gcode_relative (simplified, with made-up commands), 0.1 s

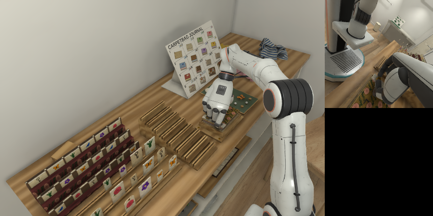R 448 -270 865, 0 0 -100, -24 97 0, 3, tips 24 50 154, 25 83 158, 9 64 89, -14 61 80, -31 60 72. Base. Camera 92 474 1634, 52 -56 -65, -75 -66 -3

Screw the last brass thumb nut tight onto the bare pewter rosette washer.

G91 G1 X0.2 Y0.6 Z0.7 A0.0 B0.0 C6.6 S5.2
M100 (thumb) -0.2 -1.7 0.0
